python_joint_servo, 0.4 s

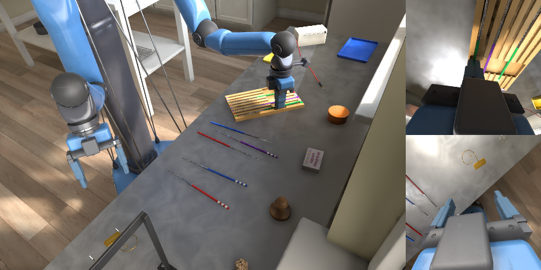R joints 36 -3 134 0 -112 -3, 365 -423 129, 26 -19 -95, -55 -83 1, 94. L joints -8 23 81 -2 -103 -126, 576 155 28, 3 3 -100, -72 69 0, 4. Torso joints 662. Camera 877 -632 683, -47 55 -69, 82 57 -10
right.servo_j([0.629, -0.061, 2.340, 0.001, -1.951, -0.047])
right.gripper.move(0.094)
left.servo_j([-0.135, 0.408, 1.417, -0.030, -1.802, -2.205])
left.gripper.move(0.004)
torso.move(0.662)

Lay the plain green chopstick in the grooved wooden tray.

left.servo_j([-0.129, 0.412, 1.408, -0.018, -1.802, -2.207])
left.gripper.move(0.019)
